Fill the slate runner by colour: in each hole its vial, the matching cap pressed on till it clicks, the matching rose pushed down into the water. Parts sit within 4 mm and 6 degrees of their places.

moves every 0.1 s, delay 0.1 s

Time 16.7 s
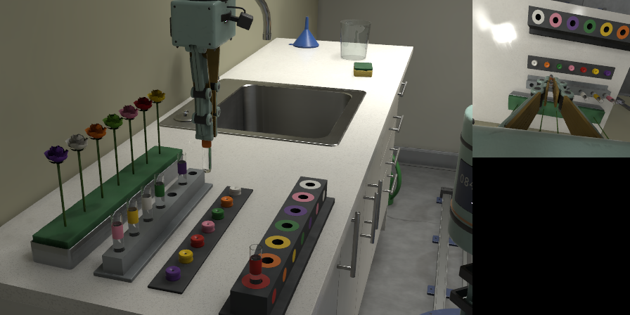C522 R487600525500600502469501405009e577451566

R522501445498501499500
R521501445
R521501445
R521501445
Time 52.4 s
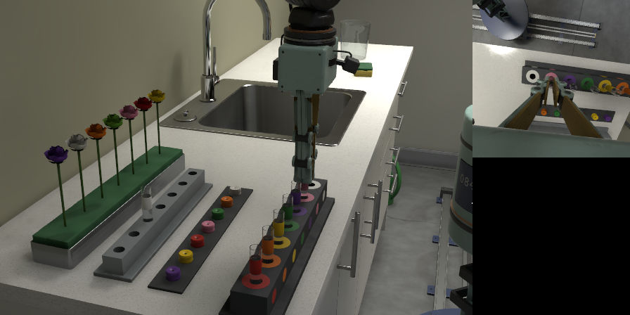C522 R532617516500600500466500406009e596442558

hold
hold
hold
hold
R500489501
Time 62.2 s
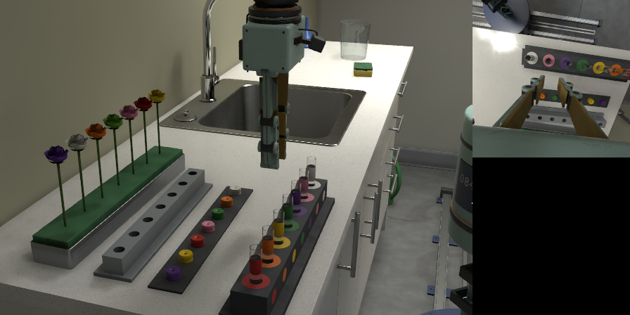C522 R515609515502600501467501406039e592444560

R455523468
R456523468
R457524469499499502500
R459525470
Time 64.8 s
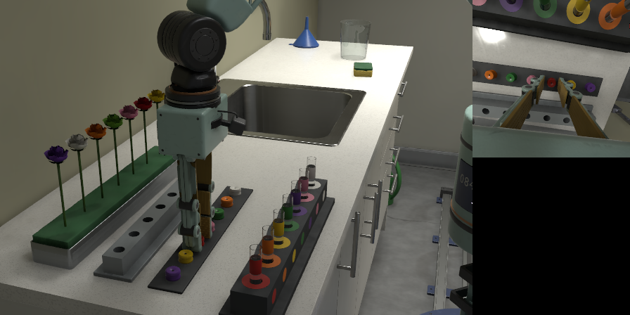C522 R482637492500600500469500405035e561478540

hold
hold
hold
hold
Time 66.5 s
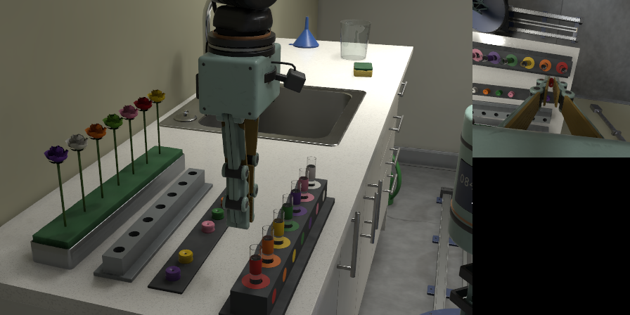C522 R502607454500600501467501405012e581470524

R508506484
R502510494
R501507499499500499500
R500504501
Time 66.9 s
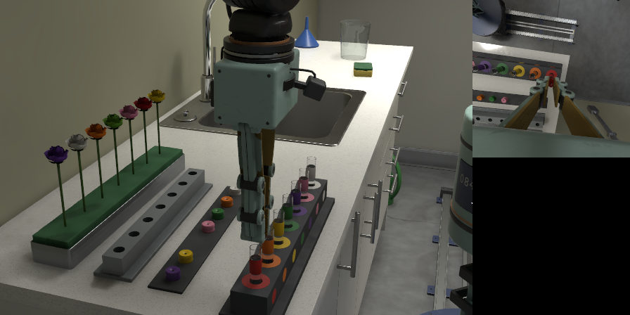C522 R506608446500600501467500406012e583472520

R500503500500500500490
R500501500500500500493
hold
hold
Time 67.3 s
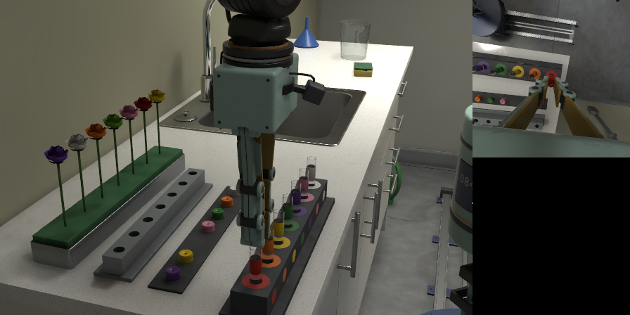C522 R506609446500600500467500406016e583473520

hold
hold
hold
R500503500
R500506500
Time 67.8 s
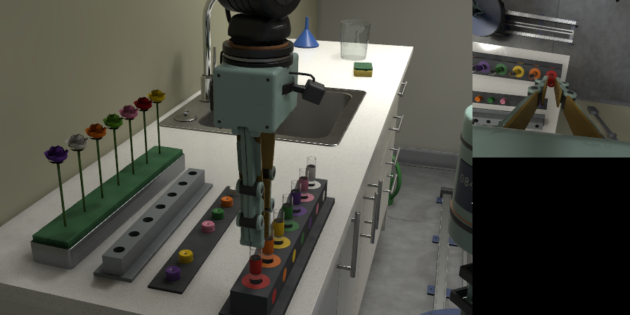C522 R506609446500600500467500406019e583473520

R500508500
R500508500
R500509500
R500510500
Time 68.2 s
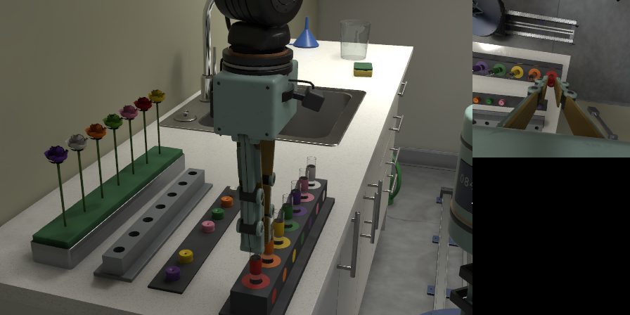C522 R506612446500600500467500406019e582474519

R500511500
R500512500
R500514500
hold
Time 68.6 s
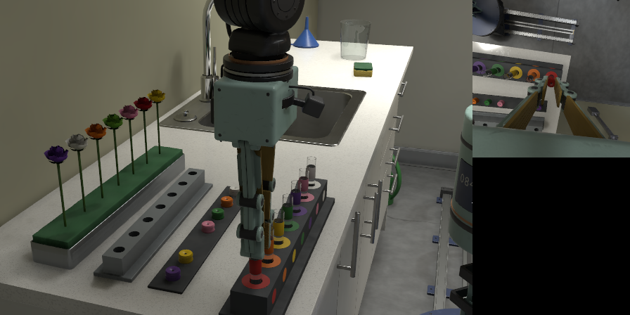C522 R506613446500600500467500406019e581474519

R500509500
R500502500
R500494500
R500488500
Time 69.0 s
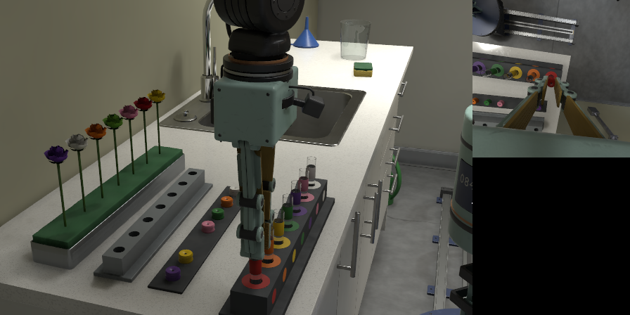C522 R506613445500600500467500406019e582474519

R500486500
R500492500
R500497500
hold
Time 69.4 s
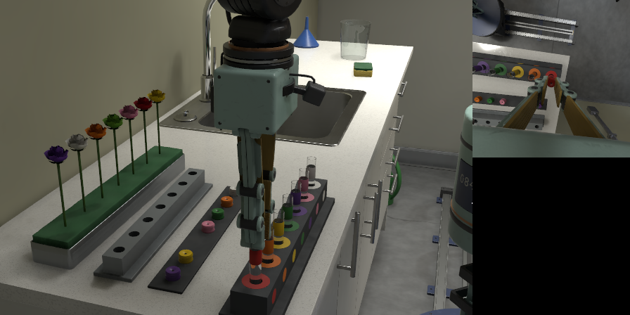C522 R507609445500600500467500406019e583473520

hold
hold
R500507500
R500513500
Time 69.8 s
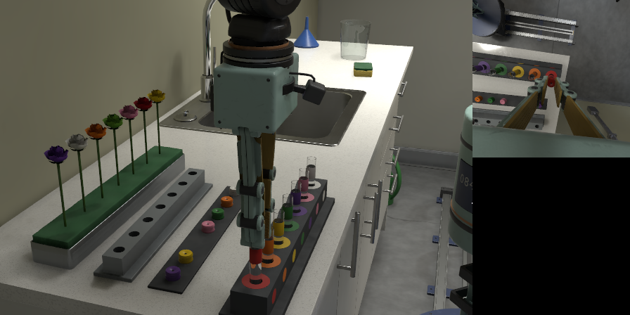C522 R507609445500600500467500406019e583473520

R500514500
R500509500500500500520
hold
hold
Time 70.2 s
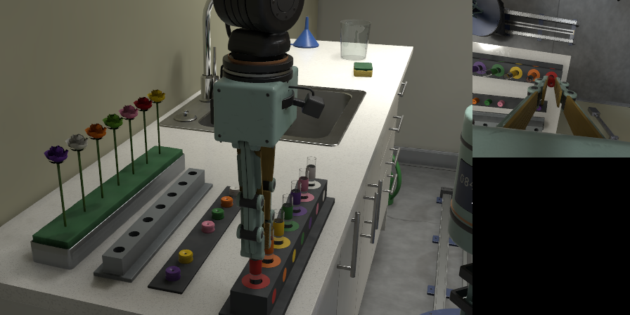C522 R507613445500600500467500406019e581474518

hold
hold
hold
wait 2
R500489500
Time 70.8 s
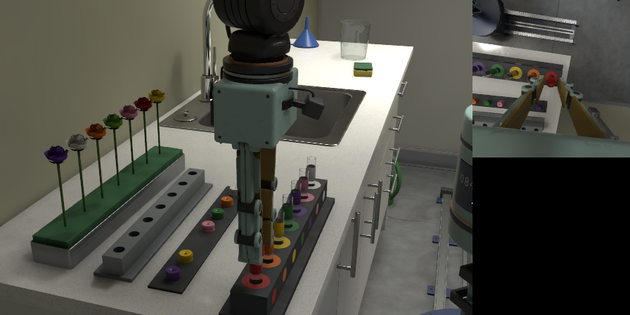C522 R507614445500600500467500406040e581475518

R500477501
R499468508
R497471517
R495485533
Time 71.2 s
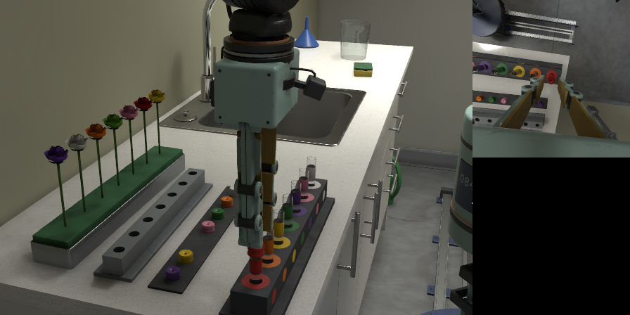C522 R506606446500600500467500406040e583471521

R494501546
R493513553
R492516555500499499500
R492517556
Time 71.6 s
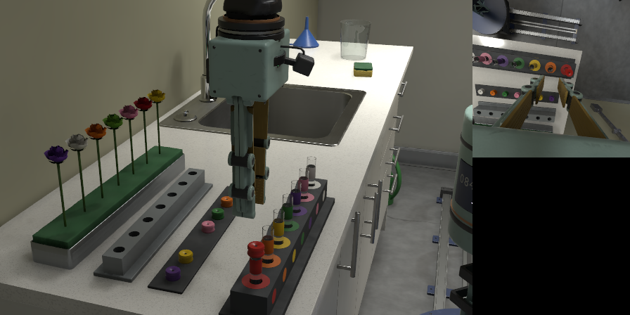C522 R504604463500600500467499406040e583463531

R492518556
R493518556
R492516556
R492517556
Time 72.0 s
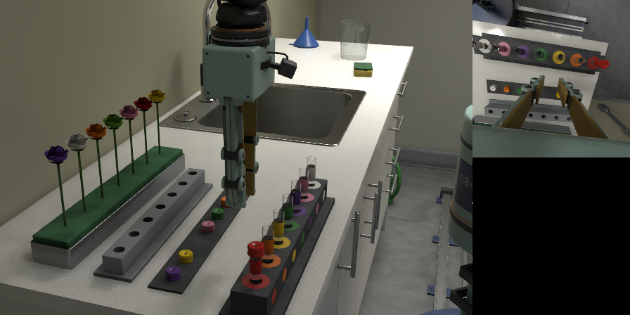C522 R501612487500600498468499405040e580459543

R492517556502499500500
R493518556
R492518555
R493518552
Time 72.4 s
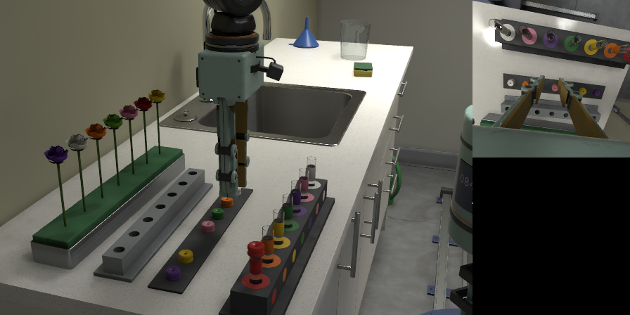C522 R498619510500600499469499405040e576457554

R494518546
R496516534
R496513521
R499509509
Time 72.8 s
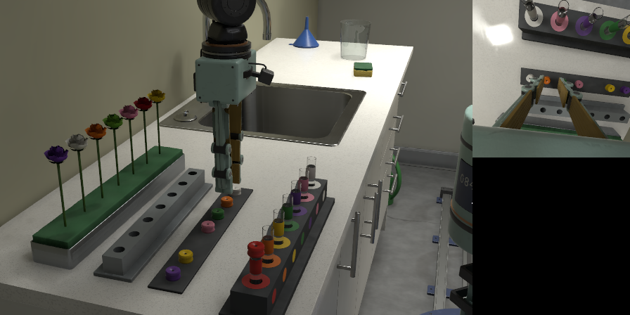C522 R496626529501600499469499405040e571457563

R500506503
R500504500
R499502500
hold
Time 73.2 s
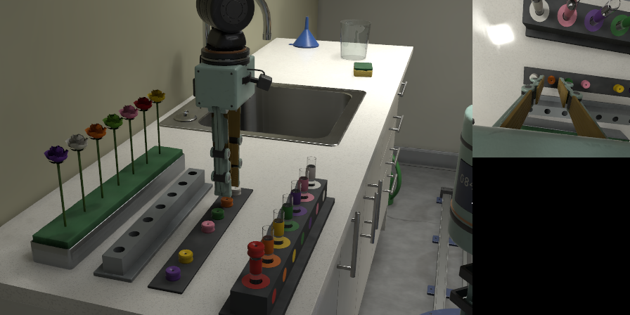C522 R495629532500600500469500405040e569459563

hold
hold
R501508500
R501516500
R500518500
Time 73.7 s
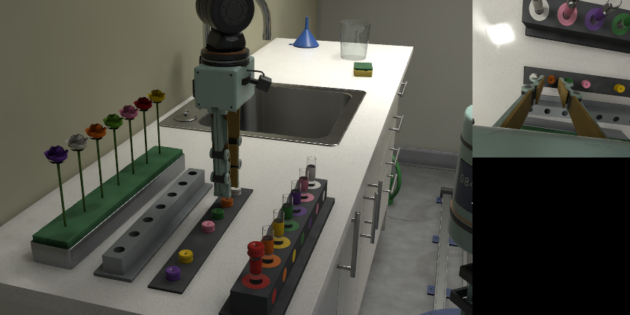C522 R495630532500600500468500405040e569459563

R500512500
R500507500
hold
R500502500
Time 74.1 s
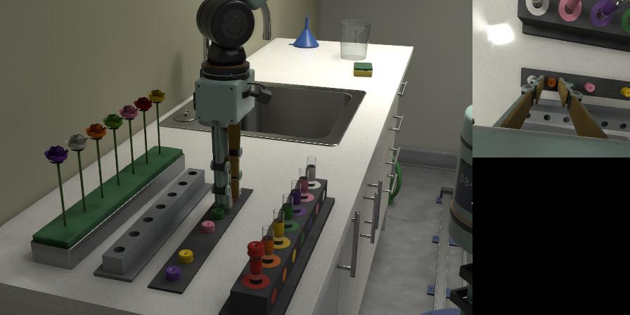C522 R495636532500600500468500405040e566462562

R500500500500500500469
hold
hold
hold
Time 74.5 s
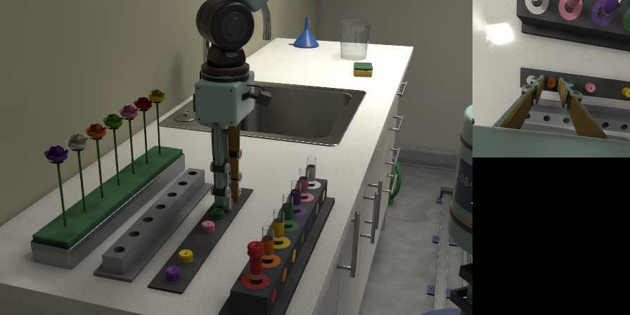C522 R495637532501600500468500405034e566462562

hold
hold
hold
hold
R501491499500500500494
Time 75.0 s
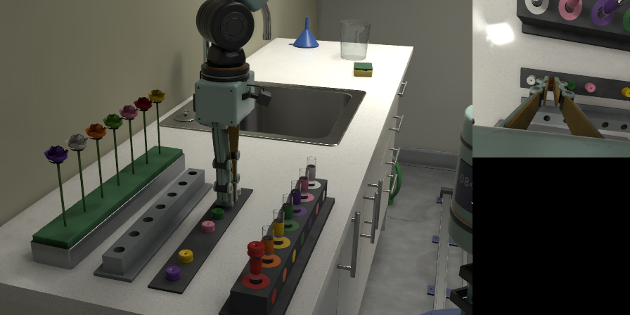C522 R495636532500600500468500405013e566462562

R501481495
R505472483
R507472469
R510474458
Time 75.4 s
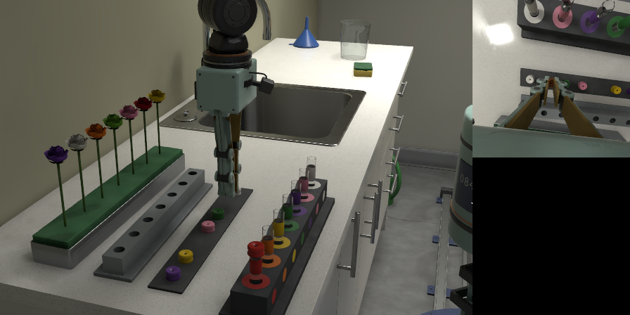C522 R496628527500600500468500405011e570459562

R511477453500500500500
R511480450
R512482449500501500504
R512483449
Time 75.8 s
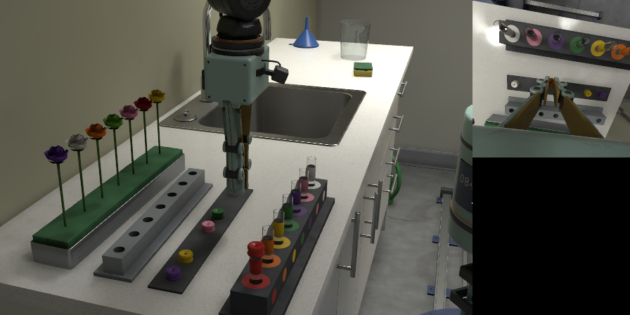C522 R501619507499600501468501405011e577456553

R512483449
R512482449
R512483449498500499500
R512484449
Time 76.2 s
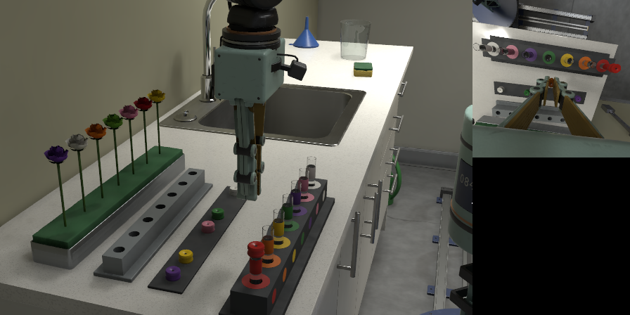C522 R506611486499600502467501405012e583457543

R511486449
R511491453
R509496459499501500500
R506502472
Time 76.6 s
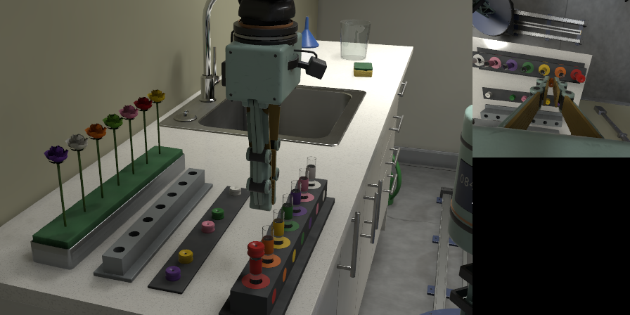C522 R510606466500600501467501405012e586460533

R503507484498500500500
R501508494
R501505498
R501503500
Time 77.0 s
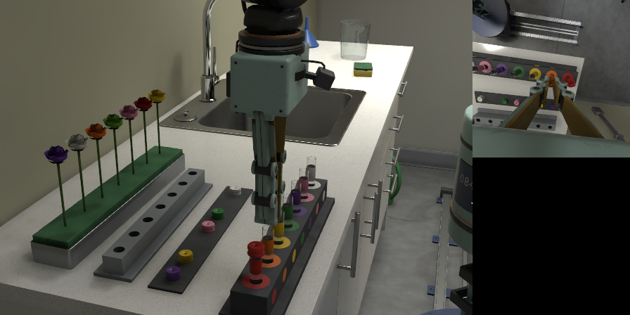C522 R512608460500600500467500406013e586463528

R500502501500500500490
R500501501500500500492
R500500500
hold
